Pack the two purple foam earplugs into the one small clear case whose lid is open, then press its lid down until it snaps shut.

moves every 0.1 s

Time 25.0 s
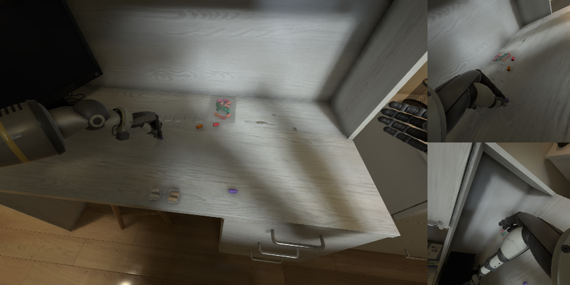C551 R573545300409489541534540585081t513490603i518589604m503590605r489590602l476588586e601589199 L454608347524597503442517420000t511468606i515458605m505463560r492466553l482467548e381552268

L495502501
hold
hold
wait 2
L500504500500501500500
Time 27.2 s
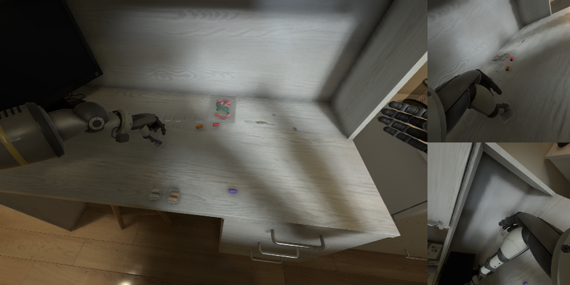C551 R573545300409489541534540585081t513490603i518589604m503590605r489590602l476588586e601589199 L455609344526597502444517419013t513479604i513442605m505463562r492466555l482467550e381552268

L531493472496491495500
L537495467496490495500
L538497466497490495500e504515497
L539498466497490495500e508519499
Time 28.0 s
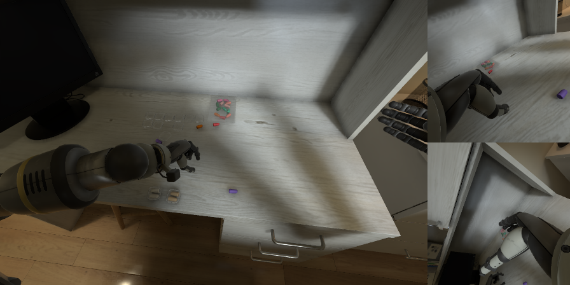C551 R573545300409489541534540585081t513490603i518589604m503590605r489590602l476588586e601589198 L488606316539592503471516406014t512479604i513442605m505463562r492466555l482467550e387569266

L539501466498491495500
L539502466498491495500
L539503467498490494500e538541493
L535504471499490494500e537537490
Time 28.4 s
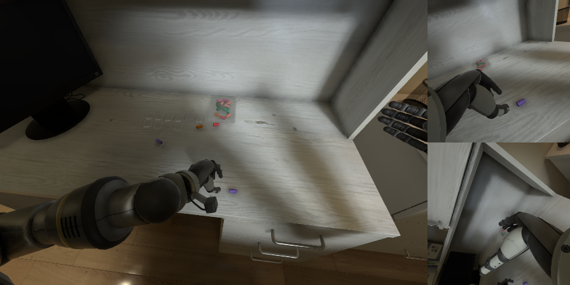C551 R573545300409489541534539585081t513490603i518589604m503590605r489590602l476588586e601589199 L505607302546588507486515402014t512479604i513442605m505463562r492466555l482467550e402587264

L529505477499491495500
L519506486499493496500
L510505495500495497500
L504503499
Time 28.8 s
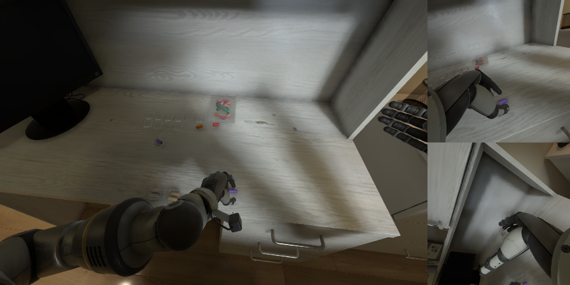C551 R574545300409489541534540585081t513490603i518589604m503590605r489590602l476588586e601589199 L512609297550586511497514401014t512479604i513442605m505463562r492466555l482467550e412596259

hold
L500501500
hold
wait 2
L500505504500502500500
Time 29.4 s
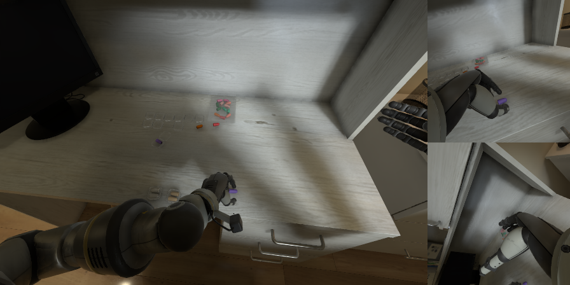C551 R573545300409489541534540585081t513490603i518589604m503590605r489590602l476588586e601589199 L512609297550586511496514401014t512479604i513442605m505463562r492466555l482467550e413597259

L501511509500504500500
L501514512500504500500
L501514511500503500500
L500510508500502500500
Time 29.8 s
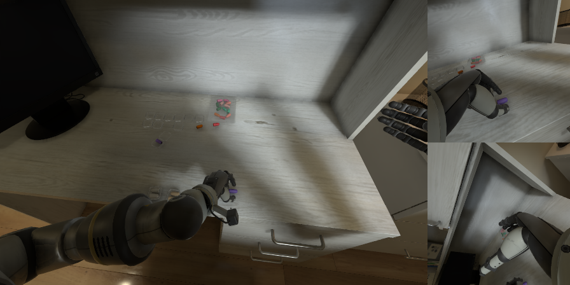C551 R573545300409489541534540585081t513490603i518589604m503590605r489590602l476588586e601589199 L513615301550586508491514401014t512479604i513442605m505463562r492466555l482467550e411595260

L500506504
L500502502
hold
hold
L500501500t500497500i500502500
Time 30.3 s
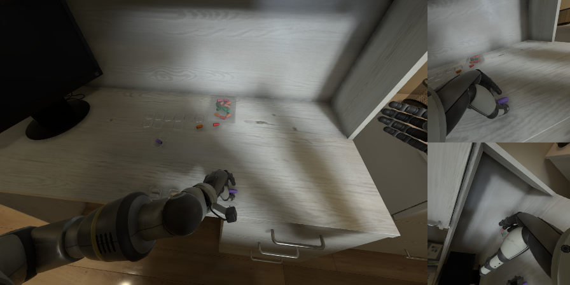C551 R573545300409489541534540585081t513490603i518589604m503590605r489590602l476588586e601589199 L513616302551586508490514402014t512479604i513442605m505463562r492466555l482467550e411595260

Lt500495500i500504500
L500501500
L500501500t500496500i500504500
L500501500t500497500i500504500
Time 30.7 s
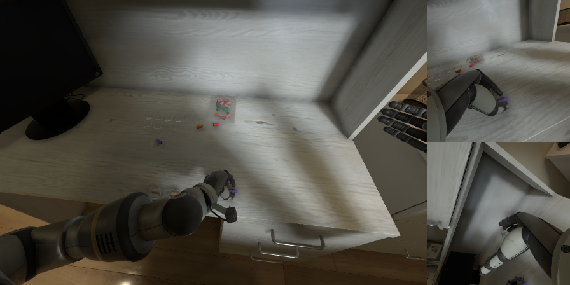C551 R573545300409489541534540585081t513490603i518589604m503590605r489590602l476588586e601589199 L513616302551586508490514402006t513474604i513447605m505463562r492466555l482467550e411595260

Lt500497500i500504500
L500501500t499497500i500504500
Lt499497500i500505500
Lt499496500i500505500
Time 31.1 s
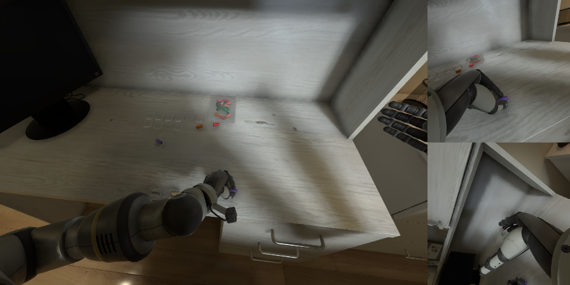C551 R573545300409489541534540585081t513490603i518589604m503590605r489590602l476588586e601589199 L513617302551586508490514402001t513471604i513451606m505463562r492466555l482467550e411595260

L500500500i501505500
L500497500t500496500i501506499
L500493500t500495500i501506499e499497506
L501488500t500494500i501506499
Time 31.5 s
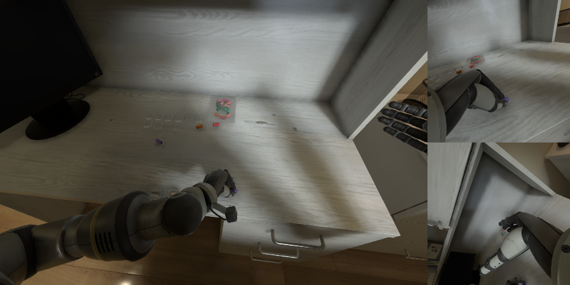C551 R573545300409489541534540585081t513490603i518589604m503590605r489590602l476588586e601589199 L513615302550586508491514401000t513469605i514455606m505463562r492466555l482467550e411595261

L500486500t500493500i501506499
L500487500t500492499i501507498
L500490500t500491498i500505498
Lt501493497m500500499r500500499l501500499
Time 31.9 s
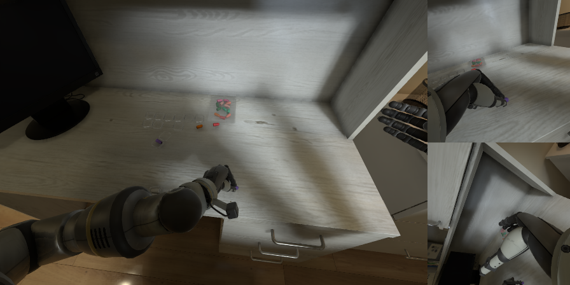C551 R573545300409489541534540585081t513490603i518589604m503590605r489590602l476588586e601589199 L513610302551586508491514402000t511468606i514456606m505463562r492466555l482467550e411594263

L500499500i501505498
Lr500500498l500500498
Lt502491498i501504499m500500499
L499500501t501490498
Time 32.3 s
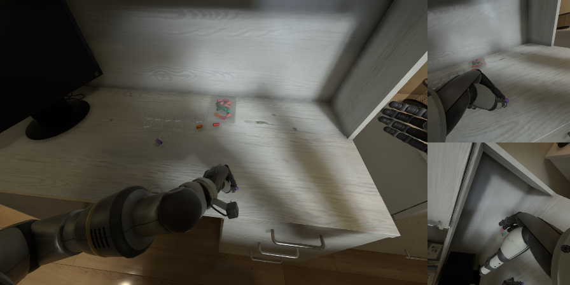C551 R573545300409489541534540585081t513490603i518589604m503590605r489590602l476588586e601589199 L513610302551586508490514401000t512469606i515458605m505463561r492466554l482467548e411594263

L495497504500501501500
L489495508500503502500
L478492515501506503500
L467491522501508505500e465465512
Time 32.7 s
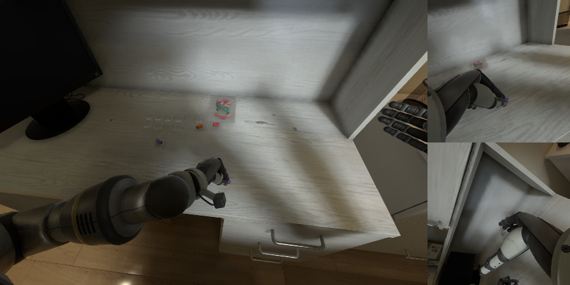C551 R573545300409489541534540585081t513490603i518589604m503590605r489590602l476588586e601589199 L505607307548588505484515402000t511468606i514456606m505463560r492466553l482467548e406589265

L461492527502509506500e461458510
L460495528502510506500e463457505
L460496528502510506500e467459501
L459497528502510506500e472461499
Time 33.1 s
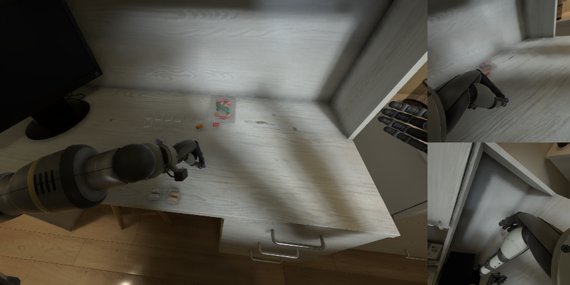C551 R574545300409489541534539585081t513490603i518589604m503590605r489590602l476588586e601589199 L490605317541591502471515406000t511468606i514456606m505463560r492466553l482467548e390571268

L459499528503510506500e476463497
L460500528503510506500
L460500527503509506500
L459501527504509506500
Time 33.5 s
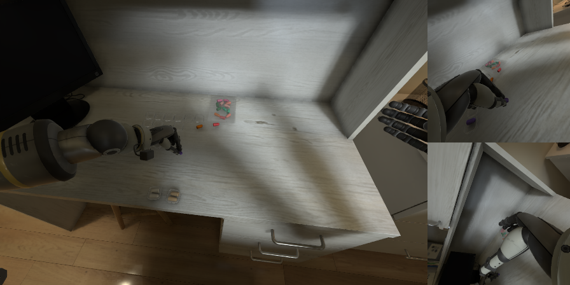C551 R573545300409489541534539585081t513490603i518589604m503590605r489590602l476588586e601589199 L470605330532595501454516413000t511468606i514456606m505463560r492466553l482467548e381557266

L459503527504510505500
L461504527504510505500
L466506524503508504500
L472506519503506503500
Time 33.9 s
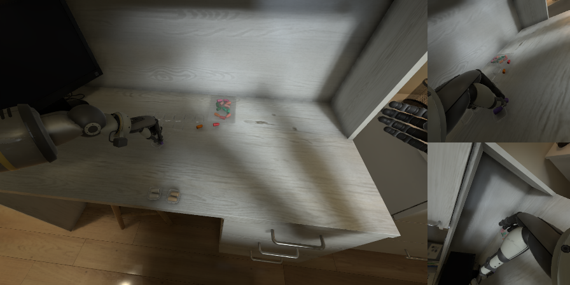C551 R573545300409489541534540585081t513490603i518589604m503590605r489590602l476588586e601589199 L454607341526597502443517420000t511468606i514456606m505463560r492466553l482467548e379549265

L481505512502504502500
L490504506501502502500
L496503502
hold
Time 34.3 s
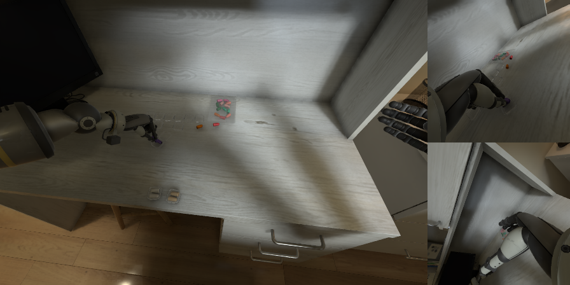C551 R573545300409489541534540585081t513490603i518589604m503590605r489590602l476588586e601589198 L450608344524597503440518422000t511468606i514456606m505463560r492466553l482467548e378549265

L500500500
hold
hold
L500504501500501500500
L500508501
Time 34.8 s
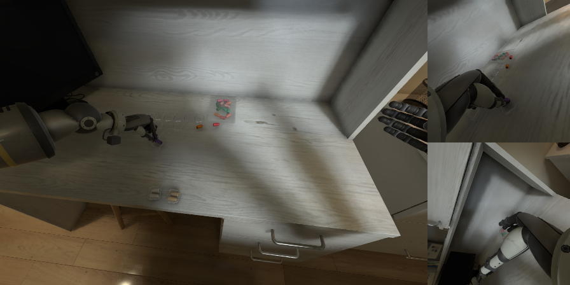C551 R573545300409489541534539585081t513490603i518589604m503590605r489590602l476588586e601589199 L450609344524597503440518422000t511468606i514456606m505463560r492466553l482467548e379549266

L500511501
L501510501
L501507501
L500504500
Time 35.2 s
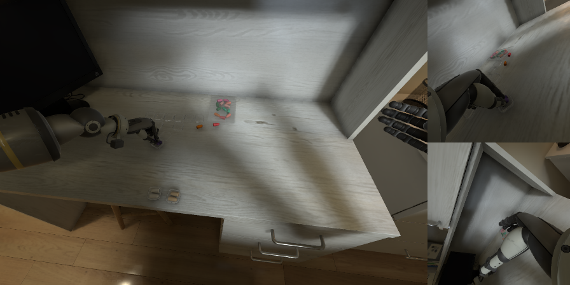C551 R573545300409489541534540585081t513490603i518589604m503590605r489590602l476588586e601589198 L450613344524597503439518422000t511468606i514456606m505463560r492466553l482467548e380551266

hold
L500501500
hold
hold
L500498500
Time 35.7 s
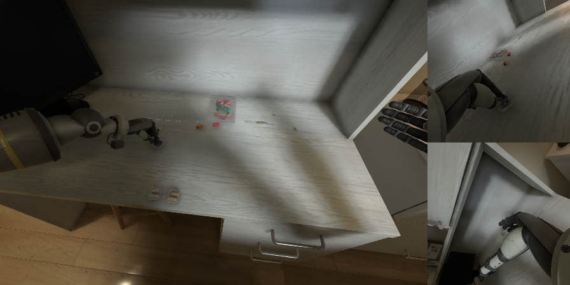C551 R573545300409489541534540585081t513490603i518589604m503590605r489590602l476588586e601589199 L450613344524597503440518422000t511468606i514456606m505463560r492466553l482467548e380551266

L500496500t501500499i499498500
L500492500t501513500i498484501m500500501r500500501l500500501
L500491500500501500500t501522499i498476500m500500502r500500502
L500492501499506501500t501521499i499476499l500500501
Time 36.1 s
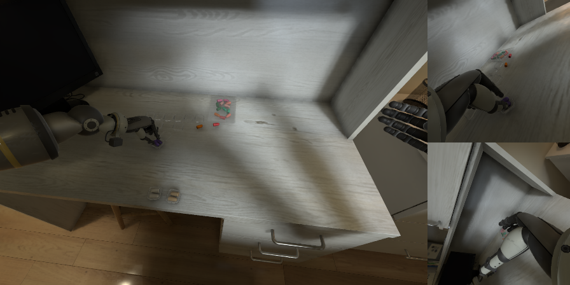C551 R573545300409489541534540585081t513490603i518589604m503590605r489590602l476588586e601589199 L450611344524597503439517422004t512474606i513450607m505463561r492467554l482467549e379550266

L500494502499512501500i500484498
L502494504499519502500i500494498l501500501e507500512
L503495505499523502500
L505495507499525502500
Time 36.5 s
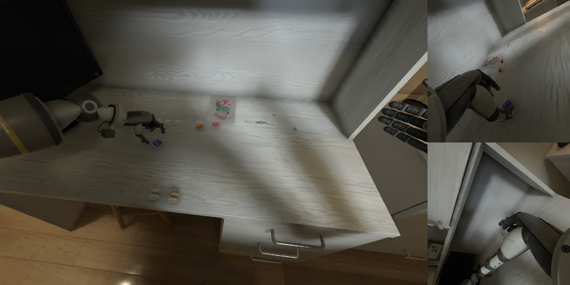C551 R573545300409489541534539585081t513490603i518589604m503590605r489590602l476588586e601589199 L451608345521598496421515440031t512491605i513431605m505463562r492466555l482467550e382551271

L505497507499526503500
L506497509499526503500
L506498509499525503500
L507499509500525503500
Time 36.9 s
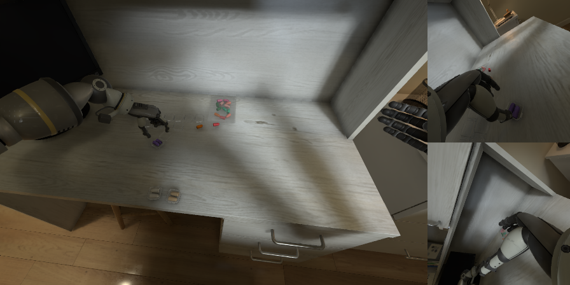C551 R573545300409489541534540585081t513490603i518589604m503590605r489590602l476588586e601589199 L453607349514598488404511473032t512491605i513431605m505463562r492466555l482467550e391555281

L507500509500525503500
L507500509500525503500e529498527
L506501508501525504500e530495526
L505501507501525504500
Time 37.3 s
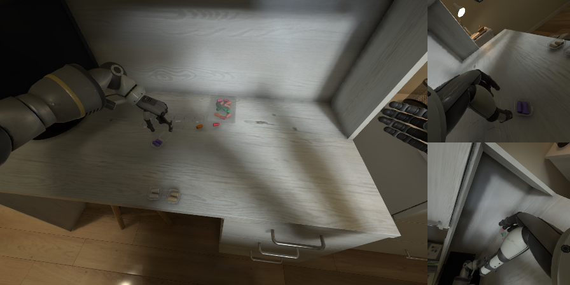C551 R573545300409489541534540585081t513490603i518589604m503590605r489590602l476588586e601589198 L456607352505599485401506510032t512491605i513431605m505463562r492466555l482467550e403555293

L505501506501525503500
L505503506501525503500
L504504505502524503500
L503503503502519502500
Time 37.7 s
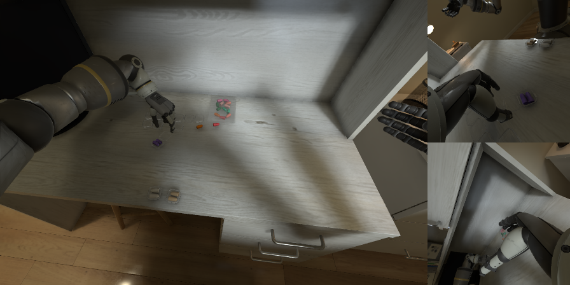C551 R573545300409489541534540585081t513490603i518589604m503590605r489590602l476588586e601589199 L457608354496599486409503542032t512491605i513431605m505463562r492466555l482467550e417554301

L501502501501513501500
L500501501501507501500
L500501500
hold
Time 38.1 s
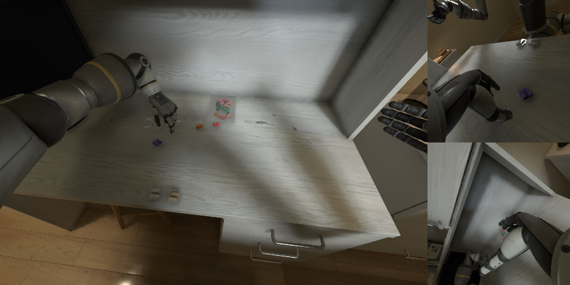C551 R573545300409489541534540585081t513490603i518589604m503590605r489590602l476588586e601589199 L458609355493599489418500557032t512491605i513431605m505463562r492466555l482467550e421553303

hold
L501506500
L501512500
L501515500
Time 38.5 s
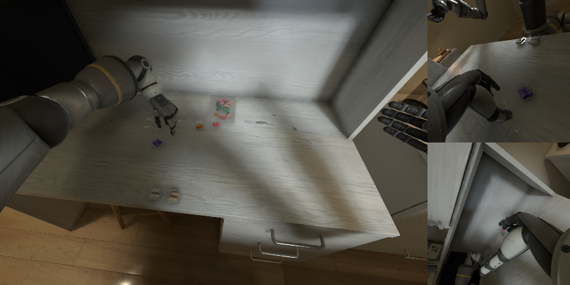C551 R573545300409489541534540585081t513490603i518589604m503590605r489590602l476588586e601589199 L458612355492599489417500556032t512491605i513431605m505463562r492466555l482467550e422554303

L501514500
L501511500
L500507500
hold
